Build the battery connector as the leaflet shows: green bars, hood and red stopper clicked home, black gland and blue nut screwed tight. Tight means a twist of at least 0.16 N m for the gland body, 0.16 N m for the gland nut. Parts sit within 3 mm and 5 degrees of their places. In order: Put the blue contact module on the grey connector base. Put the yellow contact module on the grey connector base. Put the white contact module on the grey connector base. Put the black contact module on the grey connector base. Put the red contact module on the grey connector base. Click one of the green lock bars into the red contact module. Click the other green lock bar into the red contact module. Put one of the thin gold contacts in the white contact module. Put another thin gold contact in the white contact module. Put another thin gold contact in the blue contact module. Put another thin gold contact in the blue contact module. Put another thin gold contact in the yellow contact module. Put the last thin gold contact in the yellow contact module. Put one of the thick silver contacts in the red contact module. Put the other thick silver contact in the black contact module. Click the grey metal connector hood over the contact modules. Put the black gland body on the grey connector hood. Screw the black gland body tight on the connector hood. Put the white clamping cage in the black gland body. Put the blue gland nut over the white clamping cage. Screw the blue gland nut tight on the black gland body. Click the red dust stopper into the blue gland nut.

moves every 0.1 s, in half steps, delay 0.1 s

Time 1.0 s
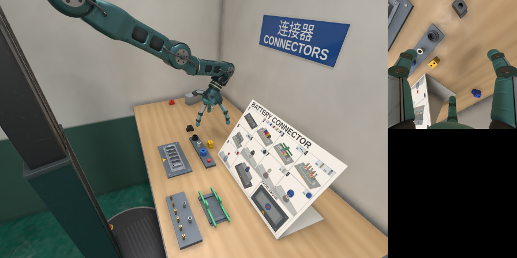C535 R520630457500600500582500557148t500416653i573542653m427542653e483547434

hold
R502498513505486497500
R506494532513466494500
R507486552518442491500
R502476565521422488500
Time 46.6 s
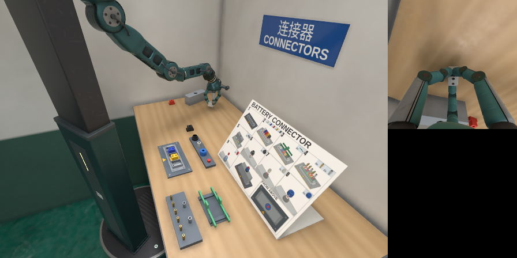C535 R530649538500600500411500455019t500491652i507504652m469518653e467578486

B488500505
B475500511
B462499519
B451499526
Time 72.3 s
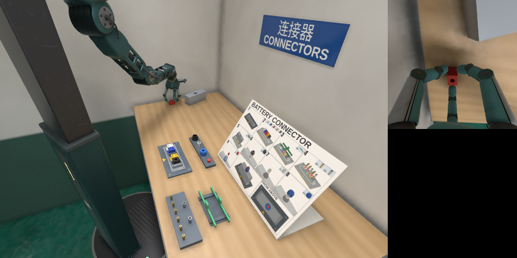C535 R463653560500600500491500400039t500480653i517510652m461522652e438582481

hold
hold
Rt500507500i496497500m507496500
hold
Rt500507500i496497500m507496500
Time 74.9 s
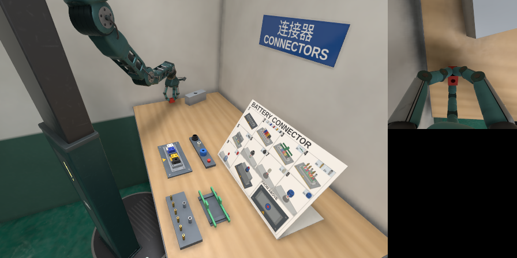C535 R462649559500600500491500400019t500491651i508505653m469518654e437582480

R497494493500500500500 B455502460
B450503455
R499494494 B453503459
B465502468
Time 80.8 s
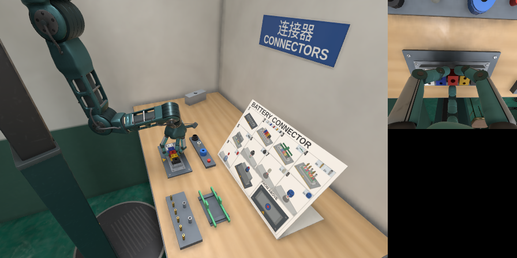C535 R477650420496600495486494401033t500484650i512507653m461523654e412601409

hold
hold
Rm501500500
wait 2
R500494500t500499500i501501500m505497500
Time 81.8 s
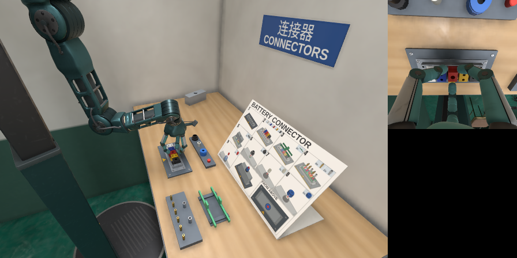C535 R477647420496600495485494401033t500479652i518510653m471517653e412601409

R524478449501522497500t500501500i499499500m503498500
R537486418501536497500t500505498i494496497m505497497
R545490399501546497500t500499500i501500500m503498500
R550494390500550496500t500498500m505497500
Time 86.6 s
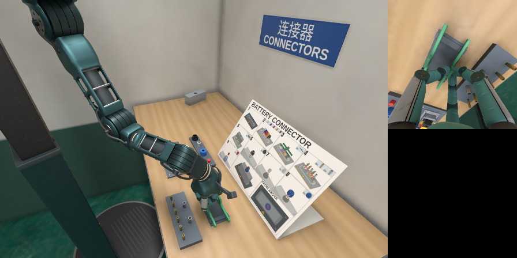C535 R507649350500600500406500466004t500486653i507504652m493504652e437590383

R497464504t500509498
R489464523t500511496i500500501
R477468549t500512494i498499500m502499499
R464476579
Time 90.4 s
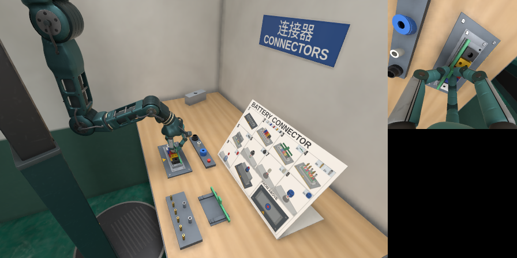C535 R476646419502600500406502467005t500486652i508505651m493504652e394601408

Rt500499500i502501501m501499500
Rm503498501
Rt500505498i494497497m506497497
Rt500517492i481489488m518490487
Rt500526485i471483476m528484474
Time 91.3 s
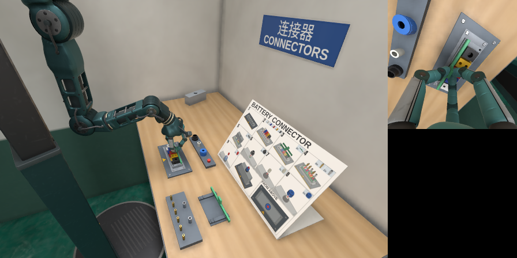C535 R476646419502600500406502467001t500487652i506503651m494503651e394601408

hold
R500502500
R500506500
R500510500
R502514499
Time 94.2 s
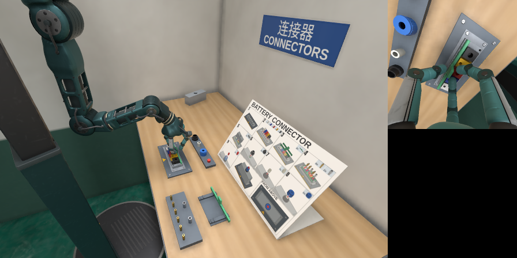C535 R477646419502600500406502467026t500477652i518510652m482510652e394601408

R500478500t500501500i499499500
R499470498
R504472494498488501500
R508482489498472501500
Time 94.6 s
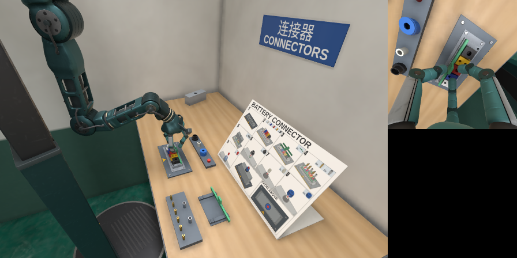C535 R476642419502600500406502467026t500479652i518511652m482511653e395601409

R515492480498450501500
R521496470498430501500
R525496464498416501500
R529496462498410501500
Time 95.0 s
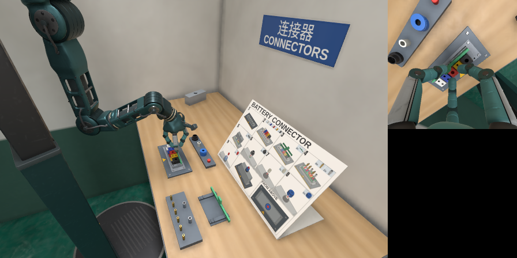C535 R479639415502600499422501437025t500479652i518510652m482510653e401602409

R530498461498408501500
R530498461498408501500
R543504451486416493500
R565514436470428479500
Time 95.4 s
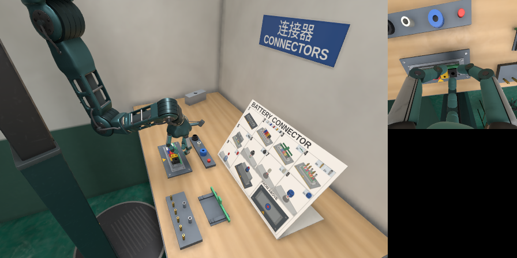C535 R485639407502600499476500403025t500479652i518510652m482510653e418600405

R579516429459432471500
R581510433457430470500
R578504441457426474500
R572500451458424478500
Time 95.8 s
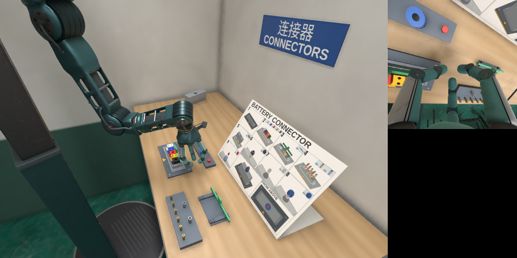C535 R500641392524595481525475406025t500479652i518510652m482510653e428597402

R564498458460420486500
R555498467463418493500
R546498476465416501500
R538500482468414506500
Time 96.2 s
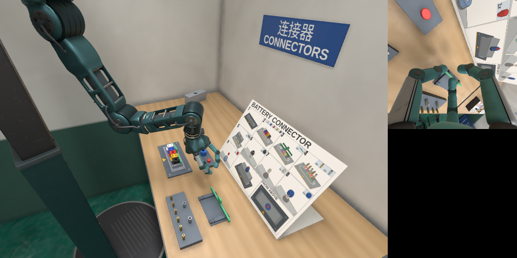C535 R515641383547585476565448444025t500479652i518510652m482510653e435595401

R524502486469414515500
R513502490473414522500
R502502490476416529500
R492502488479418534500
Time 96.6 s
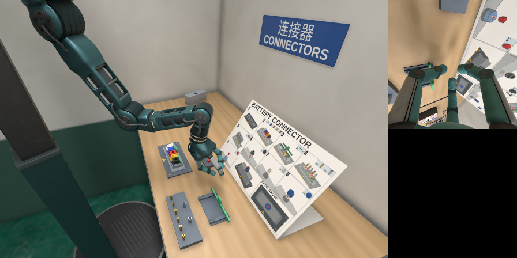C535 R520641379550586489586450504025t500479652i518510652m482510653e442591400

R480502485481420540500
R467498482484422545500
R461492479486424549500
R459486475488426550500
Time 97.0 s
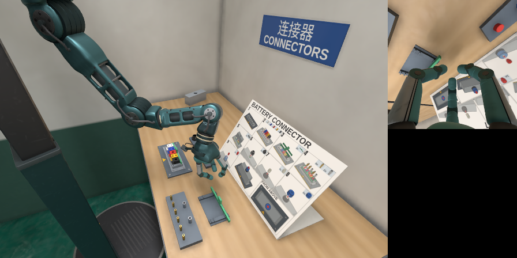C535 R516642376527596500578478559025t500479652i518510652m482510653e449587400

R477488471489424538500
R504496467493416519500
R520504464498410505500
R526506461498408501500
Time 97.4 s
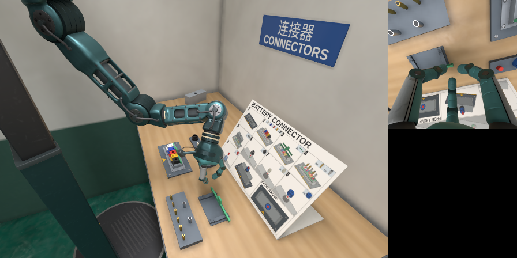C535 R511640370501600500536499593025t500479652i518510652m482510653e452585399

R526504461499408498500
R527506463499408498500
R527508463499408498500
R528510465499412498500
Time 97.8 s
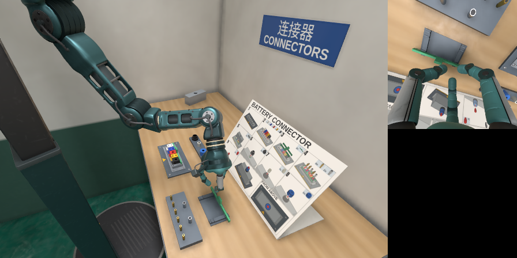C535 R516641362500600500471500596025t500479652i518510652m482510653e448588397

R521510470501428497500
R515508480501452497500
R508506489501472497500
R505504496499486498500
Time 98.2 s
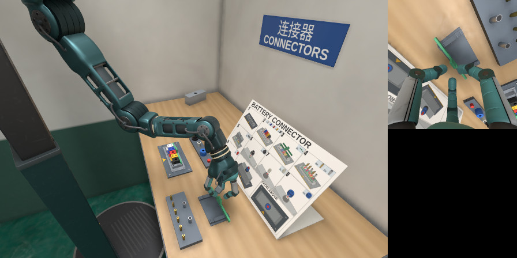C535 R521643356500600500428500569025t500479652i518510652m482510653e446587392

R502504499
hold
hold
hold
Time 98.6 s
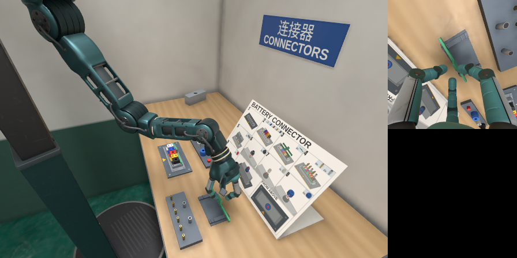C535 R521644355501600499423501564025t500479652i518510652m482510653e446587391

hold
R498504501501500502500
R497510499
R499510498
R500510500
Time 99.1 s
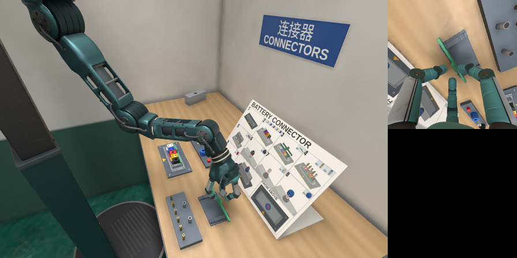C535 R521645355500600500423500564025t500479652i518510652m482510653e446587391

R500518500
R500526500
R500520500
R500510500
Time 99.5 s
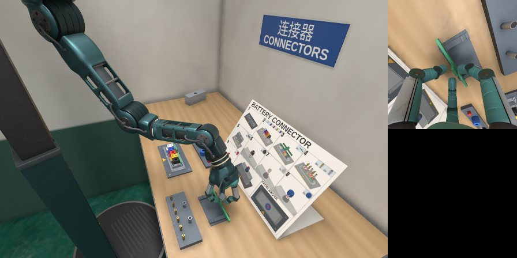C535 R521649355500600500424500564025t500479652i518510652m482510653e447587391

R500504500
hold
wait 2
Rt500513500i492496500m508495501
hold
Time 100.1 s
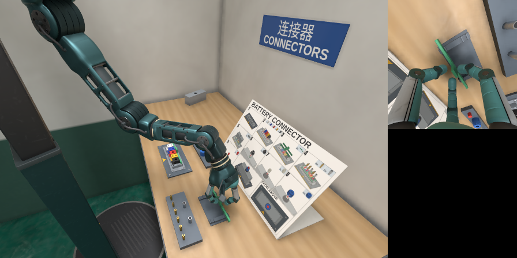C535 R521650355500600500423500564025t500479652i518510652m482510653e447587391

Rm509495500
Rm506496499
Rt500504499i495497499
Rt500506498i493496498m505497498
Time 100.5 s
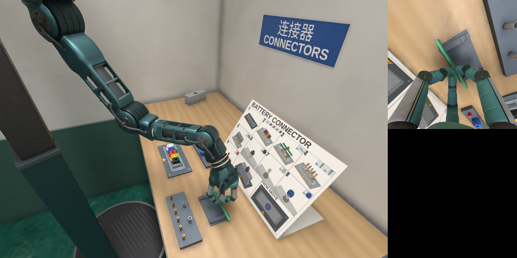C535 R521650355500600500423500564008t500490653i513508653m490506654e447587391

Rt500506498i491495497m506497497
Rt500506497i489494496m507496496
Ri487493494m508496495
Rt500506496i486492492m508495494
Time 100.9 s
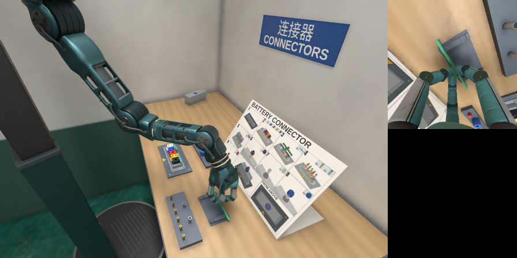C535 R521650355500600500423500564004t500492653i512507654m492505653e447587391

hold
hold
R501486502t500500501i498499498m500500501
R501470502i497498497
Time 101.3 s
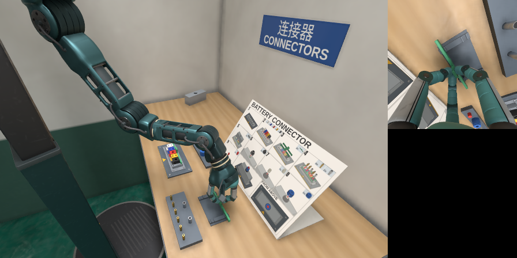C535 R521650355500600500424500564004t500492652i512507654m493504652e447587391

R500454500i495497496m501499501
R496446502t500501499i493496495m502499500
R483448519t500502498i491495494m503498499
R463458544t500502497i489493494m504498498
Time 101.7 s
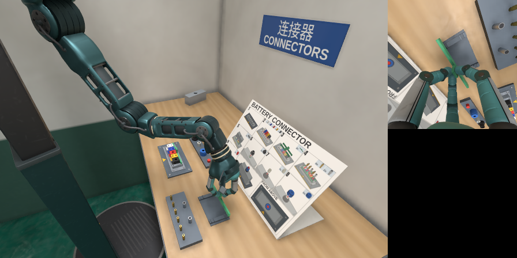C535 R521640356500600500424500564005t500491653i513507652m492505654e446587391

R441470572
R426476591
R415484600
R413488601
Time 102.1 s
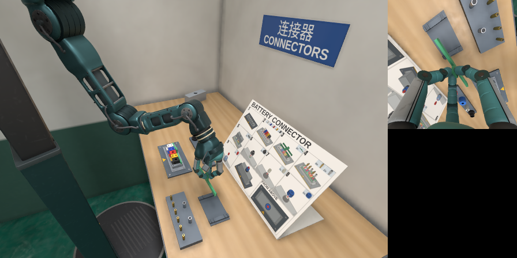C535 R508633371501600499423501564005t500491652i512507652m492504653e436594399

R415494600t500502501i497498500m501500498
R416498602t500503502i496497501m501500497
R416502602i494496500
R416506602t500504501i491495498m502499497
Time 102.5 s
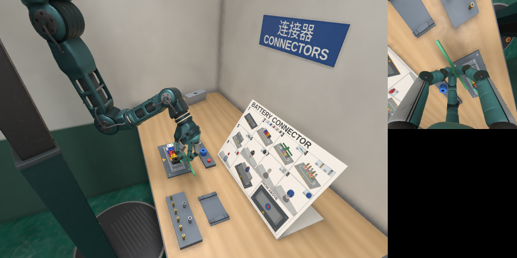C535 R490632392501600499423501564006t500491654i513508655m492505652e418600408

R416512602t500504499i489493495m503498498
R419520596t500503496i488493493m504498499
R440526570
R465526543
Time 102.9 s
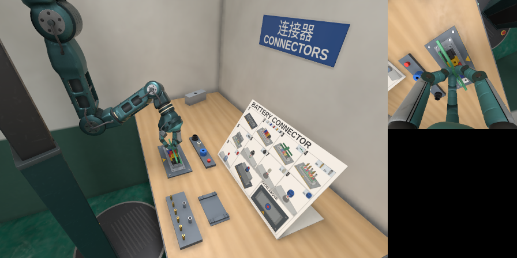C535 R473635413500600499423501564004t500491654i512507655m492505652e402602409

R483520521t500501498i498499496m501499501
R495514509i499500497m501499502
Rm502499502
Rt500502499i495497495
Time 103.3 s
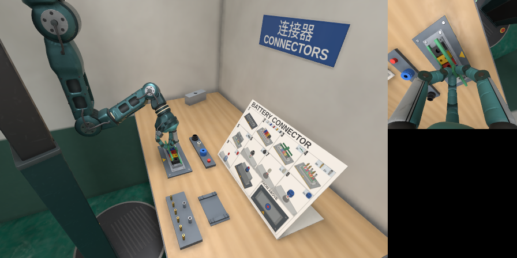C535 R470638417500600500424500564006t500491652i514508653m492505654e398601407

Rt500503500i492495495m503498499
Rt500503501i489494495m503498497
hold
hold
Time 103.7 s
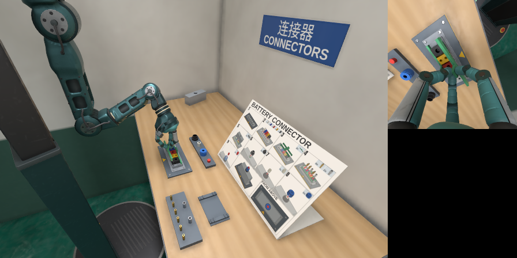C535 R470638417500600500424500564005t500492653i513507652m492504654e398601407

Rt500500498i496498500m501500497
Rt500500497i494497501
R499502498503500496500t500500496i492496500m501499497
R495506494515500484500i490494497m502499497
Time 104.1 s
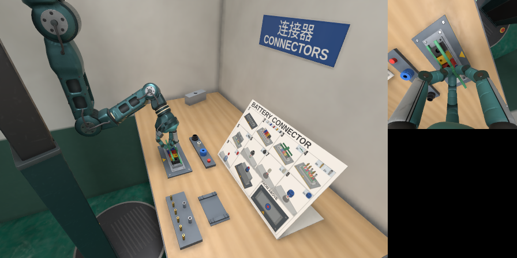C535 R470638417500600500423500564006t500491652i513507655m492505652e398601407

R491510491524500471500t500502499i488493494m503498499
R493514494520500477500t500503501i490494494m505497500
R497516499508500489500
R503516501
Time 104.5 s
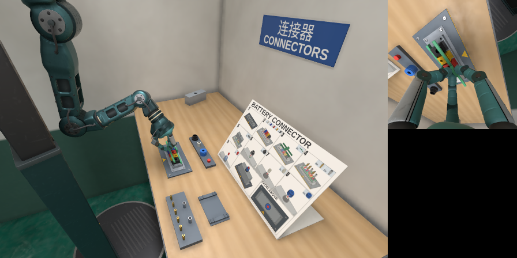C535 R470641416514598513424503564005t500491652i512507655m492505653e386600405

R505514502
R505514502t500501500i498499497m500500499
R503514501i498499497
R500514500t500501501i498499497
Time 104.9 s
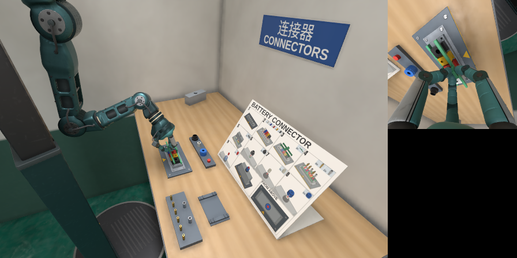C535 R470642416515598513424503565005t500491652i513507654m492504653e385600405

R500512500i495497495
R500512500i492496495m502499499
R500512500t500502499i490494495
R497510499
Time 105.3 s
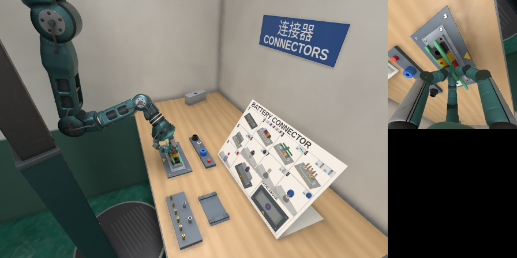C535 R471644416515598513424504564005t500491653i512507651m492505652e385600405

hold
Rt500500498i497498502m502499500
Ri493496501
R497506499t500501498i491495500m503498501
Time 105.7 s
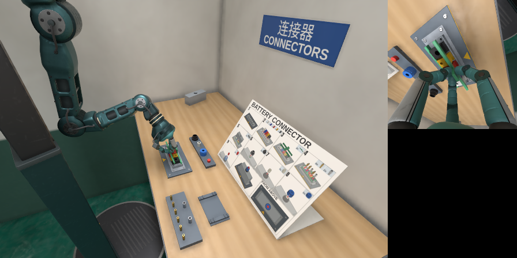C535 R471644416515598513424504564005t500491652i513507653m492505652e385600405

R500492500i489494497m503498500
R500478500t500502500i488493494
R500468500t500503501i489494493m504498498
R500468500
